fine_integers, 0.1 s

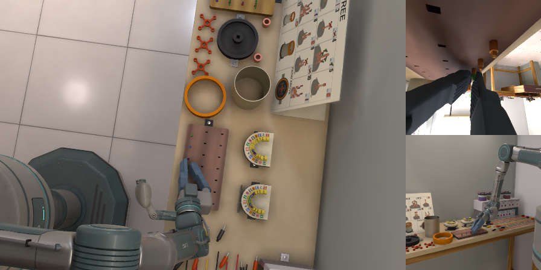R 520 211 34, -16 78 -61, -98 -4 20, 6. Base. Camera 559 135 1301, 0 13 -99, 99 13 1
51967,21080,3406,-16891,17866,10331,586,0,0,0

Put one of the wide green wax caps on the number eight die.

51976,21089,3476,-16888,17861,10307,700,-3,-17,-1
